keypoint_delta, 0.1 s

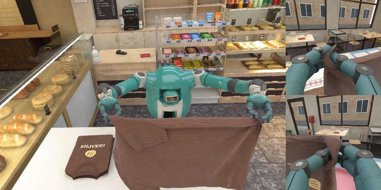R -147 496 604, 33 5 -94, -94 0 -33, 0, tips 0 -7 146, 12 4 147, -12 2 146. L 430 500 579, -40 7 -91, -91 1 41, 0, tips 0 1 145, 12 -10 150, -12 -13 143. Base. Camera 1910, -3 54 84, 100 5 0

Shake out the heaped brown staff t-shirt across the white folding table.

R499518503500509500500509500t500529482i500476487m500479488 L501519504500506500499507500t500475483i500532483m500509497 B500500500
